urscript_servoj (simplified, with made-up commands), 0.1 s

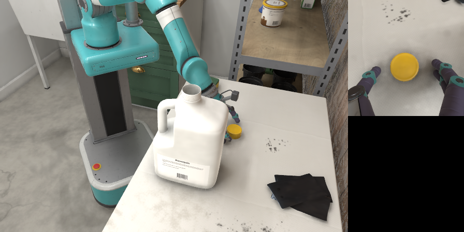R joints -21 63 82 113 11 -40, 605 247 21, 53 37 -77, 57 -82 0, 84, tips 0 -49 123, 10 47 123, -10 52 123. Torso joints 575. Camera 1078 -179 606, -68 33 -66, 43 90 0
servoj([-0.3672, 1.0992, 1.4354, 1.9805, 0.1973, -0.7036])
rq_move(53)
set_thumb([0.000, -0.049, 0.123])
set_index([0.010, 0.047, 0.123])
set_middle([-0.010, 0.052, 0.123])
set_torso([0.575])

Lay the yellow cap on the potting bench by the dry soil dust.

servoj([-0.3612, 1.0233, 1.5159, 1.9926, 0.2038, -0.7233])
rq_move(56)
set_index([0.010, 0.048, 0.123])
set_middle([-0.010, 0.048, 0.124])
